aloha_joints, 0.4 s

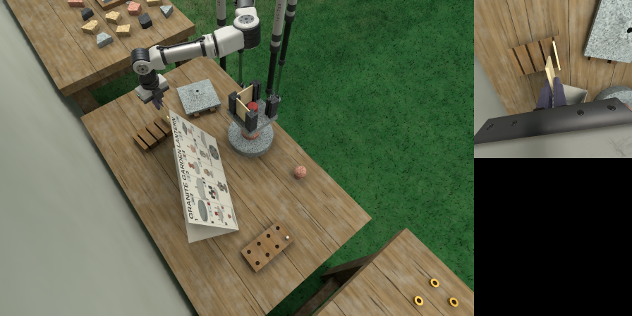R joints -33 97 94 86 -97 -86 60, 805 -105 189, 1 0 -100, -92 39 -1, 5. Torso joints 632. Base. Camera 1306 448 1042, -42 -18 -89, -40 92 0
[-0.568, 1.684, 1.643, 1.506, -1.685, -1.498, 1.044, 0.04, 0.632, 0.000, 0.000, 0.000]

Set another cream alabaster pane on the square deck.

[-0.788, 1.774, 1.546, 1.654, -1.775, -1.571, 1.125, 0.00, 0.631, 0.000, 0.000, 0.000]
